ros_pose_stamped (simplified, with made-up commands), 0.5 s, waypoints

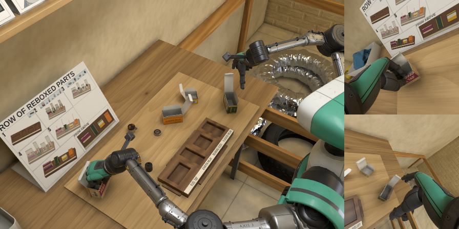R 485 -228 1092, 0 -1 -100, 64 -77 1, 96, tips 15 -12 123, 23 106 124, 6 106 125, -10 40 66, -21 38 60. L 695 365 936, 0 0 -100, -95 -32 0, 0, tips 15 -40 124, 23 -53 125, 6 -53 125, -10 -40 63, -21 -39 56. Base. Camera 119 802 2009, 37 -57 -73, -83 -55 0
right_pose: {position: {x: 0.4848, y: -0.2282, z: 1.0922}, orientation: {x: 0.941, y: 0.339, z: 0.001, w: 0.005}}
right_gripper: {position: 0.0960}
right_thumb: {thumb_x: 0.0151, thumb_y: -0.0123, thumb_z: 0.1230}
right_index: {index_x: 0.0232, index_y: 0.1055, index_z: 0.1243}
right_middle: {middle_x: 0.0059, middle_y: 0.1063, middle_z: 0.1253}
right_ring: {ring_x: -0.0100, ring_y: 0.0402, ring_z: 0.0662}
right_little: {little_x: -0.0213, little_y: 0.0385, little_z: 0.0601}
left_pose: {position: {x: 0.6951, y: 0.3649, z: 0.9356}, orientation: {x: 0.814, y: -0.581, z: 0.003, w: 0.001}}
left_gripper: {position: 0.0000}
left_thumb: {thumb_x: 0.0149, thumb_y: -0.0402, thumb_z: 0.1240}
left_index: {index_x: 0.0233, index_y: -0.0527, index_z: 0.1253}
left_middle: {middle_x: 0.0059, middle_y: -0.0529, middle_z: 0.1252}
left_ring: {ring_x: -0.0098, ring_y: -0.0399, ring_z: 0.0627}
left_little: {little_x: -0.0206, little_y: -0.0389, little_z: 0.0562}
base: {forward: 0.0000, left: 0.0000, turn_left: 0.000}

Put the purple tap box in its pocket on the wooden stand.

right_pose: {position: {x: 0.4846, y: -0.2283, z: 1.0923}, orientation: {x: 0.941, y: 0.339, z: 0.001, w: 0.005}}
right_thumb: {thumb_x: 0.0149, thumb_y: -0.0120, thumb_z: 0.1231}
right_index: {index_x: 0.0231, index_y: 0.1057, index_z: 0.1242}
right_middle: {middle_x: 0.0060, middle_y: 0.1063, middle_z: 0.1253}
right_ring: {ring_x: -0.0103, ring_y: 0.0400, ring_z: 0.0657}
right_little: {little_x: -0.0203, little_y: 0.0383, little_z: 0.0606}
left_pose: {position: {x: 0.6948, y: 0.3650, z: 0.9735}, orientation: {x: 0.814, y: -0.581, z: 0.002, w: 0.001}}
left_thumb: {thumb_x: 0.0161, thumb_y: -0.0509, thumb_z: 0.1204}
left_index: {index_x: 0.0222, index_y: -0.0479, index_z: 0.1233}
left_middle: {middle_x: 0.0056, middle_y: -0.0479, middle_z: 0.1230}
left_ring: {ring_x: -0.0097, ring_y: -0.0399, ring_z: 0.0587}
left_little: {little_x: -0.0206, little_y: -0.0392, little_z: 0.0529}
